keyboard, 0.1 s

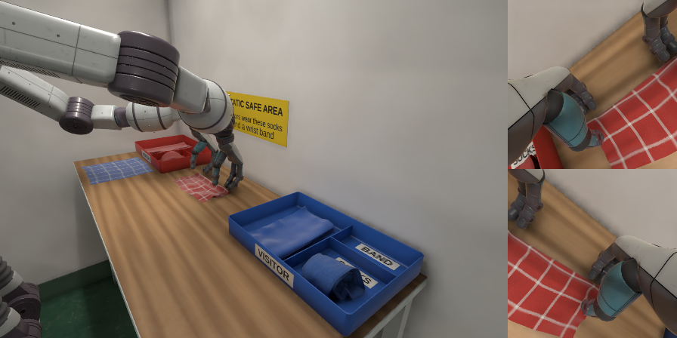R -118 433 976, -32 90 -28, 69 43 59, 43, tips 21 26 153, 30 90 154, 6 89 154. L -233 431 1135, -36 90 -23, -77 -43 -48, 43, tips 21 -26 153, 30 -89 154, 6 -90 154. Base. Camera 477, 0 36 93, 100 -1 0

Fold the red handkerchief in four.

R> d2 w1 x1 L> d1 w1
